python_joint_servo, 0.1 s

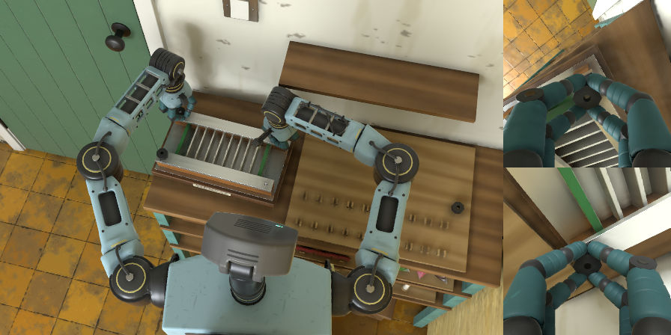R joints 98 21 -96 85 89 -85 18, 532 -55 88, 15 -3 -99, 69 72 8, 0, tips 19 -8 129, 19 8 130, -19 9 130, -19 -8 130. L joints 96 30 -96 59 -84 90 -17, 605 230 88, 0 0 -100, 71 -71 0, 1, tips 19 8 130, 19 -9 130, -19 -8 130, -19 8 130. Torso joints 576. Base. Camera -185 -47 1409, 43 5 -90, 5 -100 -3
right.servo_j([1.712, 0.362, -1.682, 1.479, 1.556, -1.483, 0.311])
right.gripper.move(0.000)
right.move_thumb(0.019, -0.008, 0.129)
right.move_index(0.019, 0.008, 0.130)
right.move_middle(-0.019, 0.009, 0.130)
right.move_ring(-0.019, -0.008, 0.130)
left.servo_j([1.672, 0.525, -1.672, 1.023, -1.473, 1.571, -0.291])
left.gripper.move(0.001)
left.move_thumb(0.019, 0.008, 0.130)
left.move_index(0.019, -0.009, 0.130)
left.move_middle(-0.019, -0.008, 0.130)
left.move_ring(-0.019, 0.008, 0.130)
torso.move(0.576)
base.move(0.000, 0.000, 0.000)

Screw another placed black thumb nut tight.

right.servo_j([1.707, 0.365, -1.671, 1.478, 1.554, -1.490, 0.917])
right.move_thumb(0.018, -0.003, 0.127)
right.move_index(0.019, -0.001, 0.126)
right.move_middle(-0.019, -0.003, 0.125)
right.move_ring(-0.019, 0.000, 0.126)
left.servo_j([1.664, 0.522, -1.655, 1.017, -1.485, 1.579, -0.903])
left.gripper.move(0.000)
left.move_thumb(0.018, 0.003, 0.128)
left.move_index(0.019, 0.000, 0.126)
left.move_middle(-0.019, 0.001, 0.126)
left.move_ring(-0.019, -0.001, 0.126)
